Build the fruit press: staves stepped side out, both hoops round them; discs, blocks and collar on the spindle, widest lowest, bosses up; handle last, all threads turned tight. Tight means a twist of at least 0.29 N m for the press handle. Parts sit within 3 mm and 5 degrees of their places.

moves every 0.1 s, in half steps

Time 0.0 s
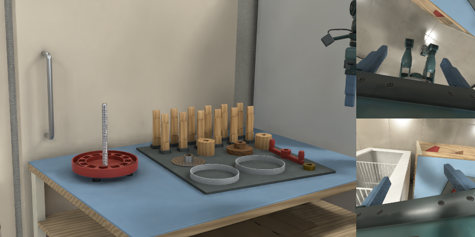C512 R673569648500600500439500421110e747523640 L607557568500600500561500580110e614514494

hold
R500496500 L500496500
R500486500e500486500 L500486500e500486500
R500472500e500470500 L500472500e500470500
R500460500e500460500 L500460500e500460500
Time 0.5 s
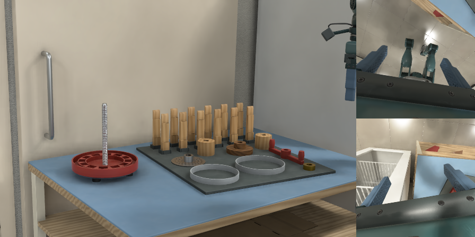C512 R673564648500600500439500421110e747520640 L607552568500600499561500580110e614511494

R500450500e499456498 L500450500e501458502
R500450500e499456498 L500450500e501458502
R500454500e499456498 L500454500e501458502
R500458500e500460500 L500460500e500460500
R500460500e500460500 L500460500e500460500
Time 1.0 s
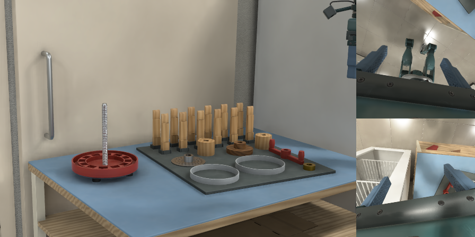C512 R673551648500600500439500421110e747509640 L607539568500600499561500580110e614500494

R500462500e500460500 L500460500e500460500
R500462500e500460500 L500462500e500460500
R500460500e500460500 L500462500e500460500
R500462500e501460502 L500462500e500460500
R500462500e501460502 L500460500e500460500
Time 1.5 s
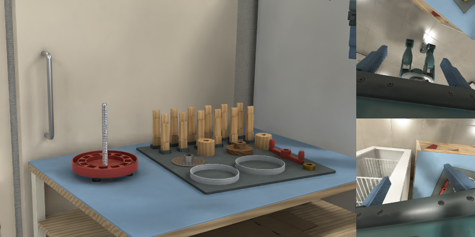C512 R673540648500600500439500421110e747497640 L607529568500600499561500580110e614488494

R500464500e501462502 L500464500e499460498
R500472500e502462503 L500472500e496462497
R500484500e501476502 L500484500e496474497
hold
hold
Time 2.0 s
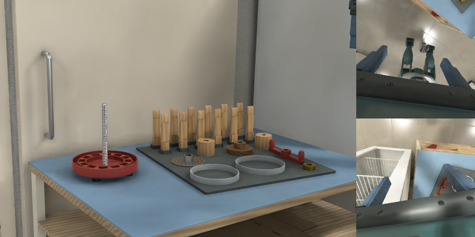C512 R673536648500600500439500421110e747490640 L607524568500600499561500580110e614481494

hold
hold
hold
B503502503
B512507512
B525515524
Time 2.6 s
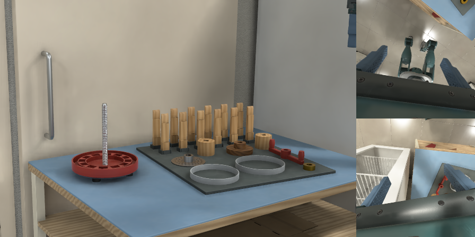C512 R667535647499600500441500419110e743490641 L604523566499600500559501581110e612481493

B536522535
B544528543
B549532549
B550533550
B550532550
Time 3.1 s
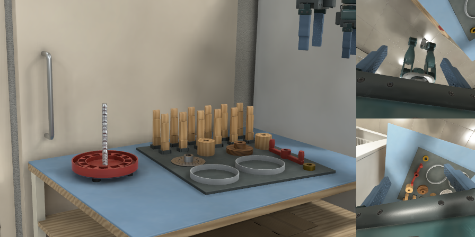C512 R617536640500600500456500410110e697490647 L568524549500600500544500590110e592481479

B545529545
B538524539
B528518529
B517511518
hold
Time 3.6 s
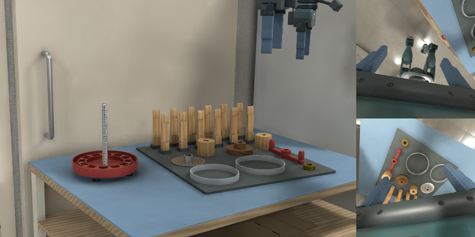C512 R586536630500600500466500406110e660490646 L548524534501600500533500594110e578481466

B501500501
hold
B502501502
B504502504
B505503505
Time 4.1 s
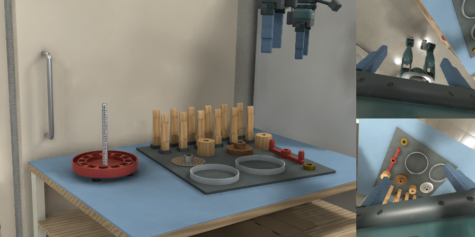C512 R585535630500600500467500406110e659490646 L548524534500600500533500594110e577481466

B505503505
B506504505
B507504506
B507504507
B508504507
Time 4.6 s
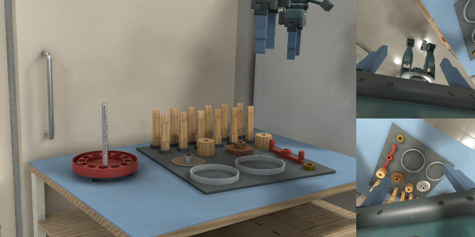C512 R579535627500600500469500405110e653490645 L544524530500600500531500595110e575481463

B508505508
B508505508
B508505508
B509505509
B509505509
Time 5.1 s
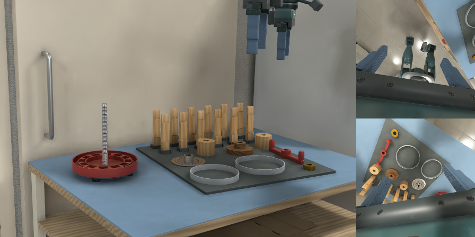C512 R571535624500600500472500404110e644490644 L539524526500600500527500596110e572481460

B509505509
B509506509
B509506509
B509505508
B509505508
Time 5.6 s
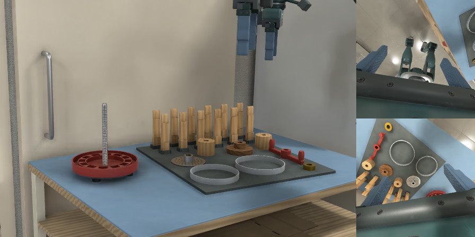C512 R562535620500600500475500403110e634490643 L533524521500600500524500597110e569481456

B509505508
B508505508
B507504507
B506504506
B506503506
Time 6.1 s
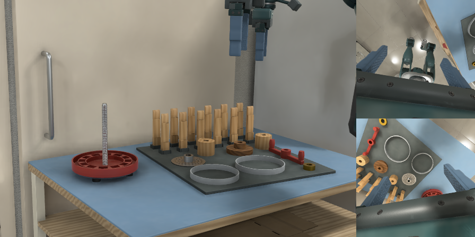C512 R555535616500600500478500402110e626490641 L529524517500600500522500598110e566481453

B505503506
B504503505
B504502503
B503501502
B502501502
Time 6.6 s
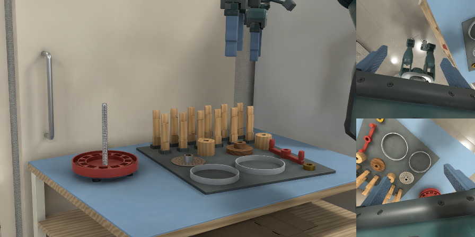C512 R551536615500600500479500402110e622490640 L527524515500600500520500598110e565481451

hold
hold
hold
B501501501
hold
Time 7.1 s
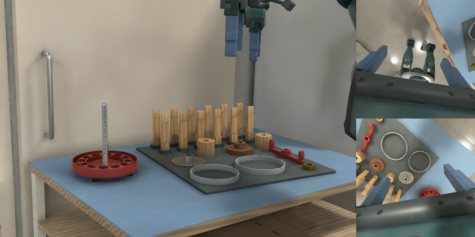C512 R551535614500600500480500402110e621490640 L526523514500600499520500598110e565481450

B502501501
B502501501
B502501502
B502501502
B502501503
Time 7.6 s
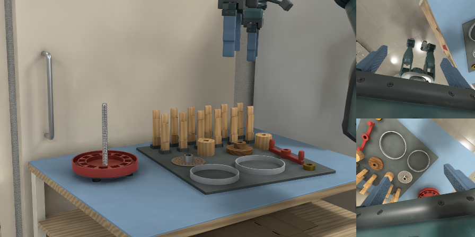C512 R549535613500600500480500402110e620490640 L525524513500600500519500598110e564481450

B502501503
B503502503
B504502503
B504502503
B503502503
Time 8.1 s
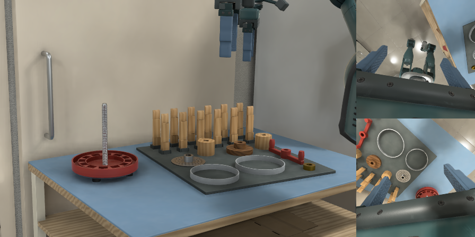C512 R546535612500600500482500402110e616490639 L523524511500600500518500598110e563481448

B503502504
B504502504
B504503504
B504503504
B505503504
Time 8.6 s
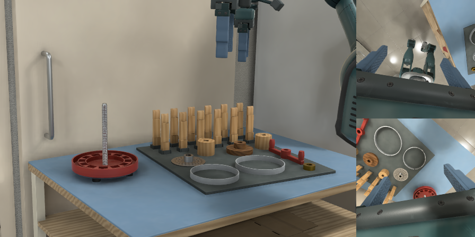C512 R543535609500600500483500401110e612490638 L521524509500600500517500599110e562481446

B505502504
B505502505
B504503505
B504503505
B505503504
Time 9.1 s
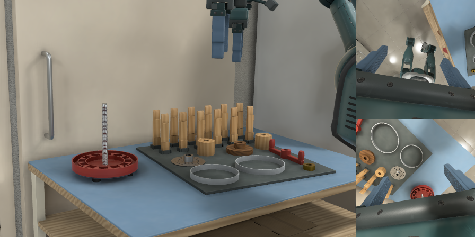C512 R538535607500600500485500401110e608490636 L519524506500600500515500599110e560481444

B505503504
B505503504
B504502505
B504502505
B505503504
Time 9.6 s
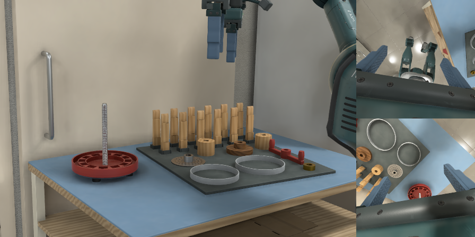C512 R534535605500600500486500401110e603490635 L517524503500600500513500599110e559481442

B505503504
B504502504
B504502504
B504502504
B504502504
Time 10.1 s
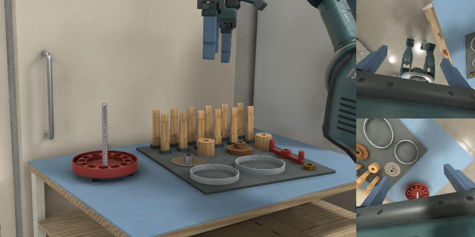C512 R531535602500600500488500401110e599490634 L514524501500600500512500599110e558481440

B503502504
B503502503
B503502503
B503502503
B502502502
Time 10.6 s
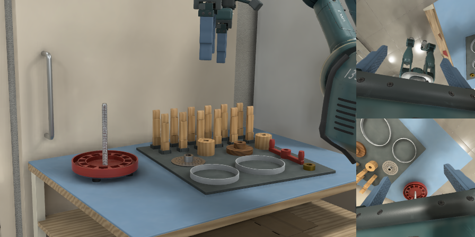C512 R528535600500600500489500401110e595490633 L513524498500600500511500599110e557481439

B502501502
B502501502
B502501502
hold
B501501501
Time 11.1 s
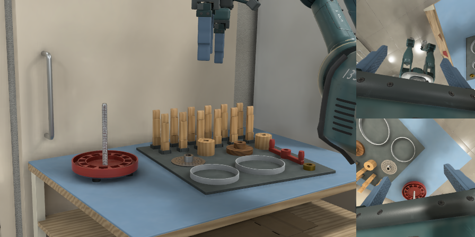C512 R526535599500600500490500401110e594490632 L512524497500600500510500599110e556481438

hold
hold
hold
B501500501
B503501502
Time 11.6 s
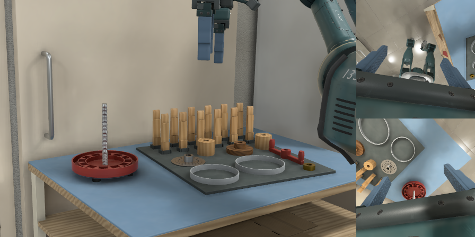C512 R526535599500600500490500401110e593490632 L512523497500600500510500600110e556481437

B504502503
B504503504
B505503505
B506504506
B507504507
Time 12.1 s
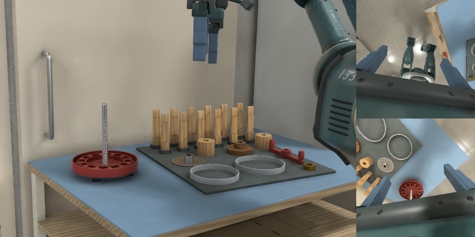C512 R521535596500600500492500400110e589490630 L509524494500600500508500600110e555481435

B508505508
B509505509
B509505509
B509505508
B509505508
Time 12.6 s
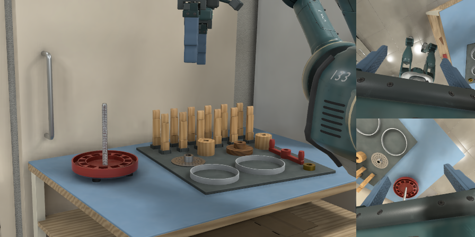C512 R514535591500600500495500400110e580490627 L505524488500600500505500600110e553481431

B509505509
B508505509
B508505508
B508505507
B507504507
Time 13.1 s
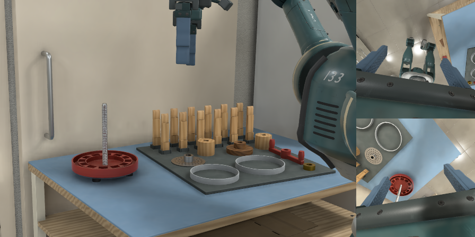C512 R507535585500600500498500400110e572490624 L501524482500600500502500600110e551481427

B506504506
B505503505
B504502504
B503502504
B502502502
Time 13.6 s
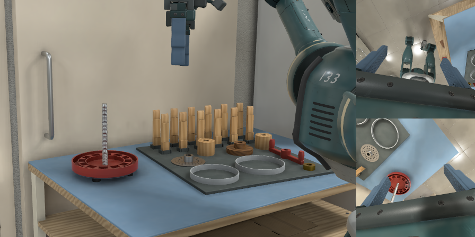C512 R503536582500600500500500400110e567490622 L499524479500600500500500600110e550481425

B502501501
B507504506
B518510518
B529518529
B532520532
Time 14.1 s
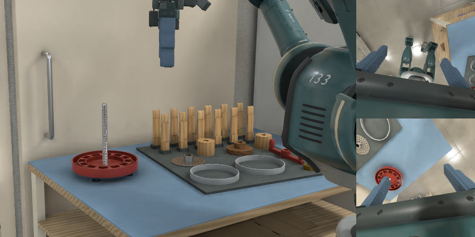C512 R490535571500600500506500400110e555490616 L493523468500600499494501600110e547481418

B526516526
B513508512
hold
hold
hold
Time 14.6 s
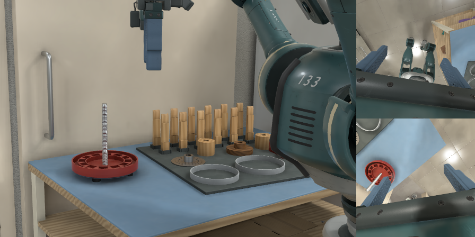C512 R484535564500600500509500400110e543490609 L489523461500600500491500600110e544481411

hold
hold
hold
hold
R499500503
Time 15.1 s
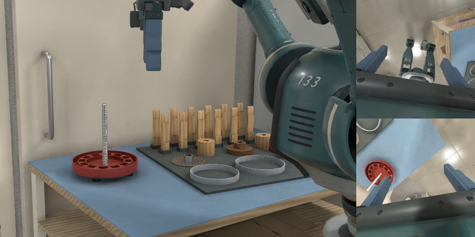C512 R484535564500600500509500400110e543490609 L489524461500600500491500600110e544481411

R499498507500502500500
R499496514499506503500
R499494523499510503500
R501492530497514504500e520502512
R500492537498516505500e527502512
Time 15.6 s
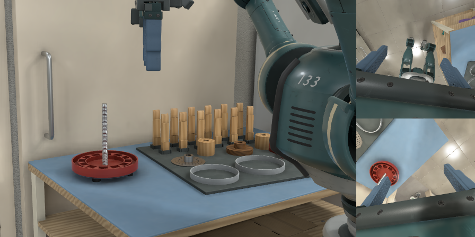C512 R483534570497600499501499400110e546491611 L489524461500600500491500600110e544481411

R500490546498518505500e529508516
R503490554497522506500e532512521
R504490560495526507500e536514523
R508494564494526506500e537518525
R510498568493528504500e537524525
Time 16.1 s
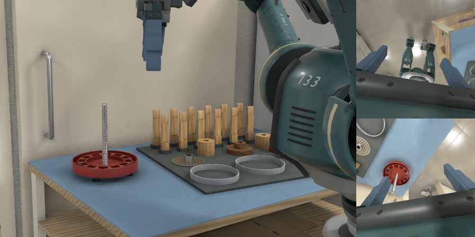C512 R484532586491599495478493403110e555495617 L489524461500600500491500600110e544481411

R510500570491530505500e538528527
R512506571490530506500e539534529
R515512572489530504500e539538529
R517518571488532502500e536544528
R515526567485532502500e531548526
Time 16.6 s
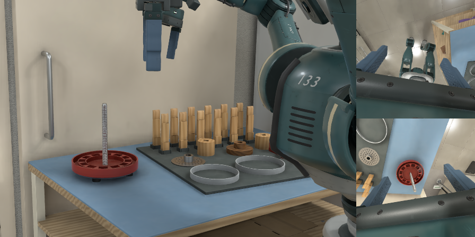C512 R488535605484598487452481415110e565505625 L489524461500600500491500600110e544481411

R514532561485528502500
R513540555484526500500
R508546546485526497500e513556523
R502550536484524495500e502558520
R497554527483520494500e494558517
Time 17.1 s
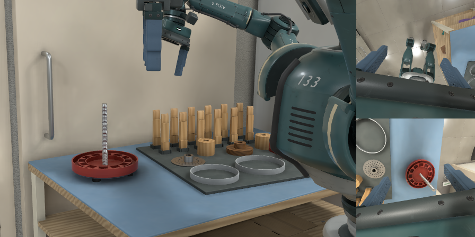C512 R490547618481595475432469433110e570521632 L489524461500600500491500600110e544481411

R491556517484518493500e490560515
R485556506486516492500e477558513
R478552498486512492500e471554509
R474550490489508492500e464546506
R469546481492506491500e461542504
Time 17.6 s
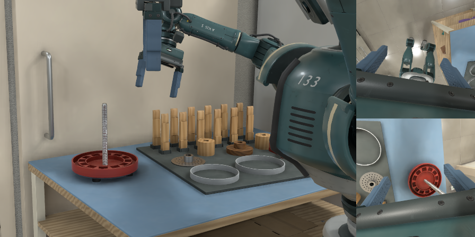C512 R485561618485592465423467446110e564536635 L489524461500600500491500600110e544481411

R465538474497506490500e454534500
R463530470500504491500
R463524470502502492500
R462518469504500491500e447510491 Le499500498
R462510469508500493500e449498487
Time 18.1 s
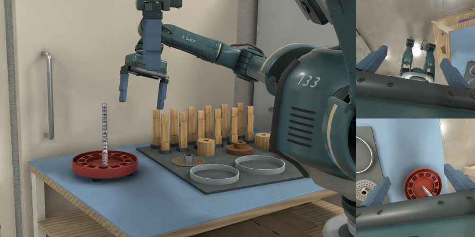C512 R475568611491594466419474448110e551543633 L489524461500600500491500600110e544481411

R460502470510500494500e449488487 Le499500498
R465500474512500493500e454484484
R474494482511498496500e464482486
R480492488513496495500e467480486
R483488494514496497500e470476487
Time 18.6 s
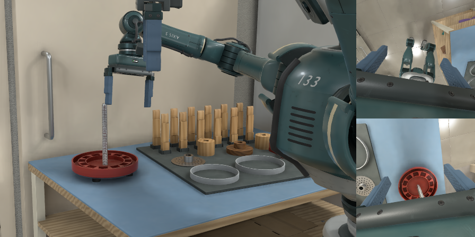C512 R467567605497597477419484444110e539538630 L489524461500600500491500600110e544481411

R485484497514496497500e477472488
R487482501515498498500e482472489
R489482504513500499500e485472490
R491482505512500498500e487470489
R492480507512500498500e490474490
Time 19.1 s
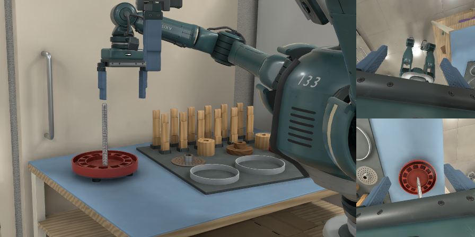C512 R464562606500599489419494442110e534530627 L489524461500600500491500600110e544481411

R493480508513500499500e491478491
R496482509512502500500e496478493
R498484508509502500500e499480494
R498486508507502501500e497484495
R497488506507502501500e498490497
